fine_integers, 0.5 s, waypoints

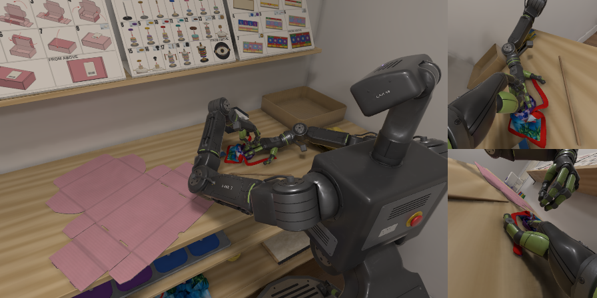R 549 -13 716, 9 46 -88, 16 87 47, 49, tips 88 70 78, 24 129 111, 4 140 114, -15 129 111, -33 116 93. L 531 64 831, 2 -8 -100, -2 100 -8, 10, tips 20 -62 114, 21 -87 125, 4 -87 125, -10 -38 58, -21 -38 55. Base. Camera -291 546 1466, 75 -34 -57, -40 -91 2
54914,-1346,71565,2807,29863,7403,4910,8800,7043,7795,2364,12930,11124,405,13976,11397,-1509,12924,11105,-3300,11566,9349,53148,6363,83103,-291,31237,-1305,1020,1967,-6176,11366,2093,-8712,12532,414,-8681,12510,-1007,-3761,5839,-2124,-3752,5478,0,0,0

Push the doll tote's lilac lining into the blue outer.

54881,-1350,71319,2787,29925,7205,4499,8836,7351,7334,2329,12627,11358,403,13933,11412,-1503,12833,11166,-3311,11549,9364,50701,7033,80438,563,31371,-1087,1011,1979,-6184,11364,2172,-8701,12533,420,-8662,12493,-1030,-3755,5853,-2012,-3678,5548,-10,-6,0
